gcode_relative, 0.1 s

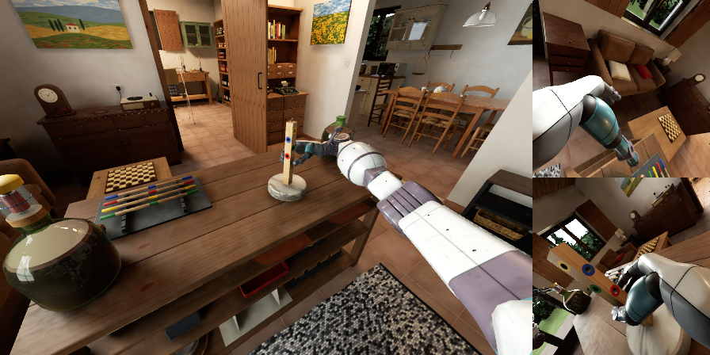R 839 -445 148, -39 90 -22, 92 39 -1, 39, tips 21 28 153, 33 88 155, 9 88 154. L 649 532 358, 78 -36 -51, -23 -92 31, 119, tips 21 14 152, 30 -130 154, 6 -130 154. Base. Camera 244 -39 524, 75 -37 -55, -44 -90 0

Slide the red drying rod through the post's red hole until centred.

T1 G91 G1 X1.1 Y-2.2 Z1.0 A0.0 B0.0 C0.0 S39.5
